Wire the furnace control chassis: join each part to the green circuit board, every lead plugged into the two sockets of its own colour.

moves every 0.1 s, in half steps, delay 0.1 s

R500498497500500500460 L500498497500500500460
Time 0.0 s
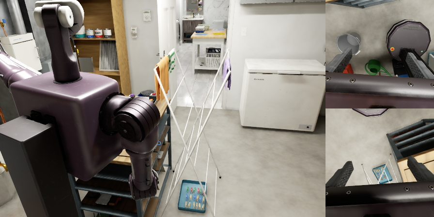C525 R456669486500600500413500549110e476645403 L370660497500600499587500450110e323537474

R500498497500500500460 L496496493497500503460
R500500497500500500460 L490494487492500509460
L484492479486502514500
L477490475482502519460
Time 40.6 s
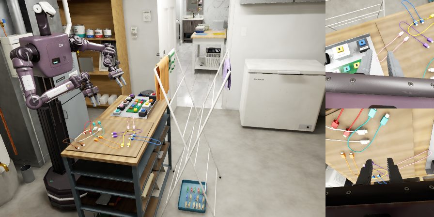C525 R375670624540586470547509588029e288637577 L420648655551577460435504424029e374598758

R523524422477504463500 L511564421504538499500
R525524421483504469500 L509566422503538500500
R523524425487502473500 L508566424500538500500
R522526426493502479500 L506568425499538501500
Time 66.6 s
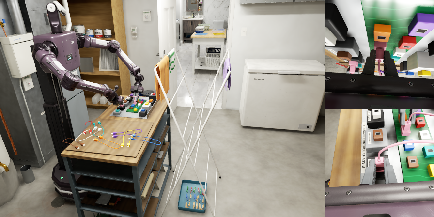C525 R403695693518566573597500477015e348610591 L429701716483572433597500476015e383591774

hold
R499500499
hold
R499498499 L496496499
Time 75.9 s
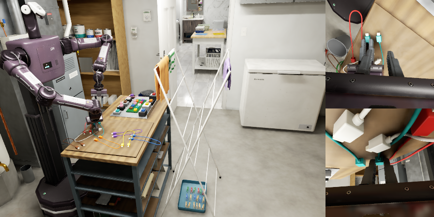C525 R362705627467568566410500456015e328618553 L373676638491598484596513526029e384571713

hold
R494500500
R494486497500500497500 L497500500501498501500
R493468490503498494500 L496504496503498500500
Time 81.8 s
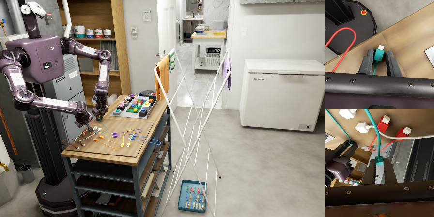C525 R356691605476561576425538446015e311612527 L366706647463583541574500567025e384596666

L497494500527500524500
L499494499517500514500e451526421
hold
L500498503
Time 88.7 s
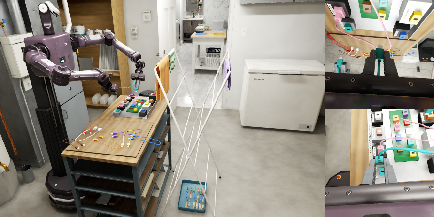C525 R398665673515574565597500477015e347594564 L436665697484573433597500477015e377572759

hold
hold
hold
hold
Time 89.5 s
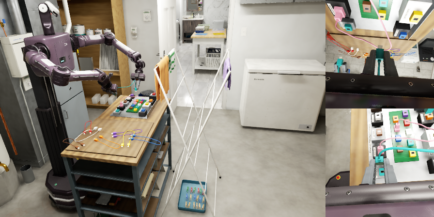C525 R398665673516574566597500477015e347594564 L436665696484573434597501477015e377572759

hold
R497502497 L496502499
R497514497 L496516499
R497528497 L496534496501500499500
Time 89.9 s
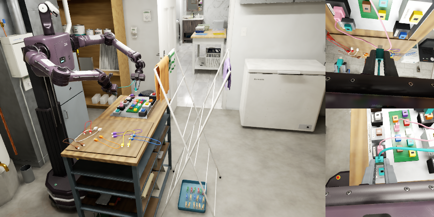C525 R398666672516574566597500477015e347594564 L436666696484573434597500477015e377572759

R497542497 L496552496
R496552496 L497562494503500497500
R496556496 L496566496
R497552497499500499500 L496560496
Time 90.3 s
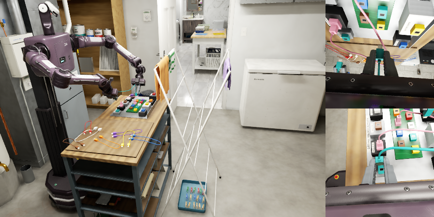C525 R398677672515574566597500477015e346599566 L436680695484574435597500477015e380580753

R497544497 L496548499
R496532499 L496532499
R496516499 L494516500503500500500
hold
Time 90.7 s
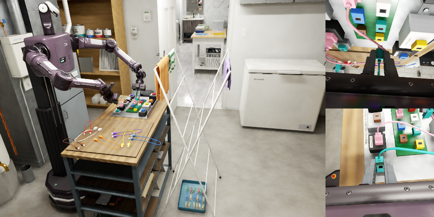C525 R398684672516574565597500477015e346602568 L436688695484574435597500477015e380585750

hold
hold
hold
L496498499
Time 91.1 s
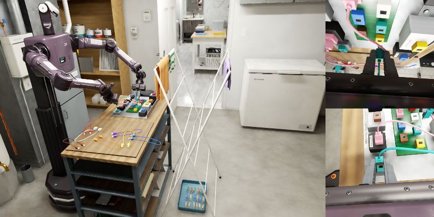C525 R398685672516574565597500477015e346602569 L436688695484575436597500477015e381585750

hold
L494498500
hold
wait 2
R497516497 L496514499497500500500
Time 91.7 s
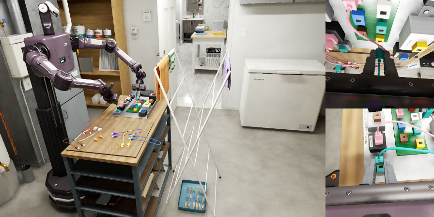C525 R398685672516574565597500477015e346602569 L436688695484575436597500477015e380585750

R497534497503498500500 L494532497
R496540499 L494540497499498501500
R499536499 L494534497
R497526500 L493524499
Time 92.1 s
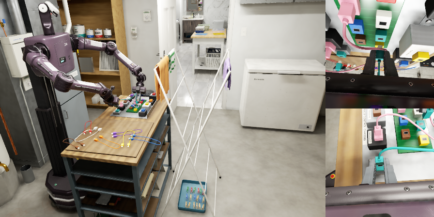C525 R398692672515573566597500478015e346605570 L436695695484574434597501477015e381590747

R496516499 L494514500
R496512499 L496510499
R497510497 L493508499
R497510497 L493508499500500500500
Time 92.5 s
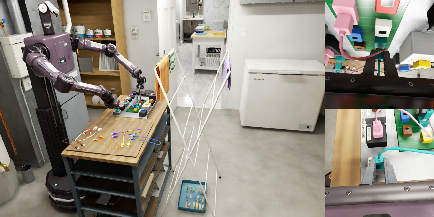C525 R398695672515573566597500477015e346607572 L436699695484573434597500477015e381594744

R496512499 L493510499
R496512499
hold
hold
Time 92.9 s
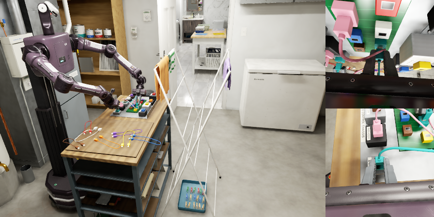C525 R398696672516573567597500477015e345607572 L436699695484573433597500477015e380595743

R497508497500500500500 L491514497500500500500
R497508497501500499500 L490522496
L491526494503500500500
L491524494
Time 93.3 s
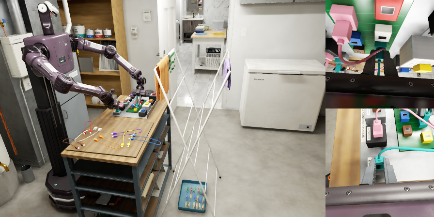C525 R398696672516572568597499477015e345608572 L436701695484572433597500477015e380597742

R497516500497500503500 L491526494506500500500
R497526503496500504500 L491524494
R499532504494500503500 L493514496503498500500
R499528504494500503500 L493504499501498501500
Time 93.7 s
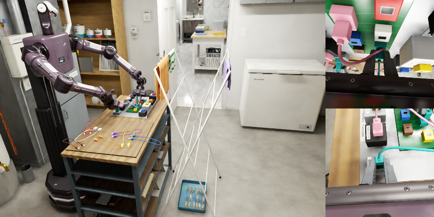C525 R398697672516572567597499477015e345608573 L436701695484572432597500477015e380598741

R499530501 L494500497
R499528501 L493500496
R497516497496502501500
R497504497497502500500
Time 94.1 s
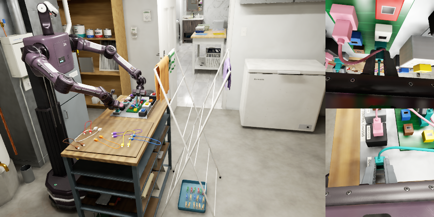C525 R398697672515572567597500478015e346609573 L436701695485572433597500478015e380597742

R497502497
R497502497500500500500 L493500499500500500500
hold
hold
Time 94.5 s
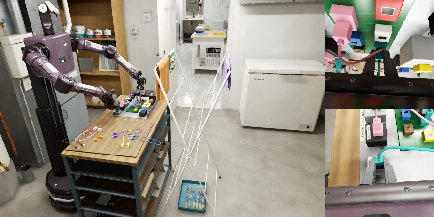C525 R398697672515572567597500478015e345608573 L436701695484572432597500477015e380597743

R497500497 L494496500
R497496497 L494494500500500500500
hold
R497496497501500499500
hold
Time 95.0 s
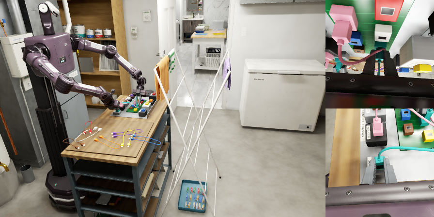C525 R398697672515573567597500478015e345608572 L436701695484572432597500477015e380597743

hold
R497498497 L494496500
R497502497500500500514 L493498499500500500514
hold
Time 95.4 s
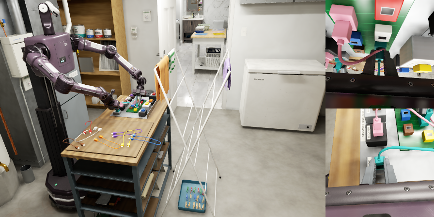C525 R398697672515572568597500478015e345608573 L436701695484572432597500477015e380597743

hold
hold
hold
hold
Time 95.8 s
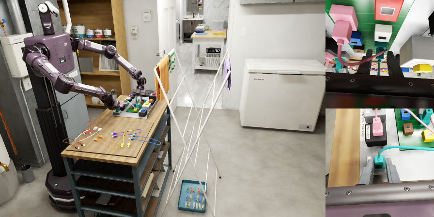C525 R398697672515572567597500478029e345608573 L436701695484572432597500477029e380597742

R496496499 L494496500
R494484494 L496482504
R494468489 L497464509
R494450489 L499444510
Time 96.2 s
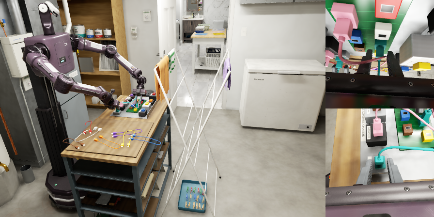C525 R398695671515572567597500478029e345608572 L436698695484572432597501477029e380596743

R496436490 L497428509
R496426493 L496416504
R497422494 L496412504
R496422496 L496412501
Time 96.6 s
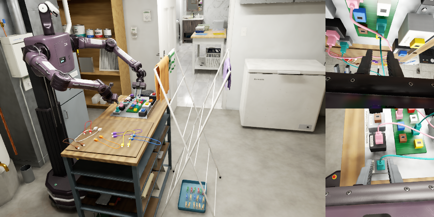C525 R398679669516572567597500478029e344600564 L437680697484572432597500477029e379581754

R497424497 L496416501
R497438497 L496430499
R497454497 L496446499
R496476499 L496472499
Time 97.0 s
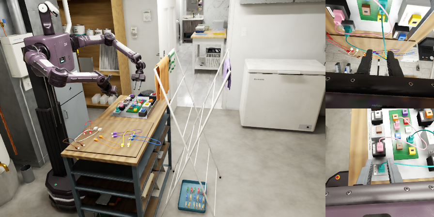C525 R398666669516572567597500478029e344594561 L437666697484572432597500477029e377573758

R497492500 L496490499
hold
hold
hold
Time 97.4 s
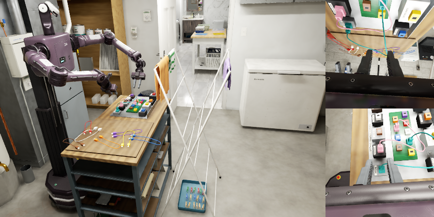C525 R397664669515572567597500478029e345593561 L437664698484572432597500477029e377571759

hold
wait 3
B500497497
B500486486
B499471471
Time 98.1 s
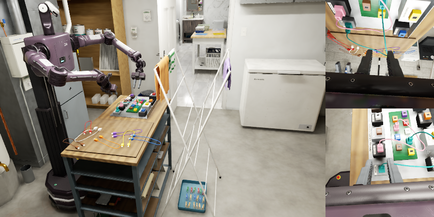C525 R397664667516573567597500476029e342593558 L437664694482571432597500476029e378571755

B498458458
R493498479 B497449449
B497444444
L493498501 B497445445
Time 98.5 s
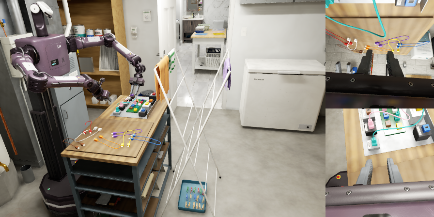C525 R391664633525572565593500464029e326593537 L434664655474572435593501463029e383570731

B497451451
B497460460
B498473473
B499489487
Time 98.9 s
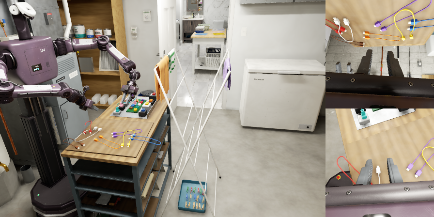C525 R377664597534572561587500451029e298593510 L423663613465572440587500450029e384571690

hold
hold
hold
hold
